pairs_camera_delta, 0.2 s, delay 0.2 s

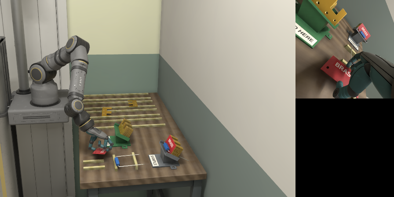R -198 223 1491, -4 97 24, 100 5 -6, 28, tips 13 13 91, 13 68 92, 5 38 53. Base. Camera 1626, 3 -93 -36

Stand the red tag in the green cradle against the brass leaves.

position x=+8 y=-32 z=+6 rotation rx=+2.4 ry=-0.3 rz=-4.2 grip=-16 thumb thumb_x=+0 thumb_y=+6 thumb_z=-2 index index_x=+1 index_y=-8 index_z=-2 middle middle_x=+0 middle_y=+0 middle_z=+0 | base forward=+0 left=+0 turn_left=+0.0
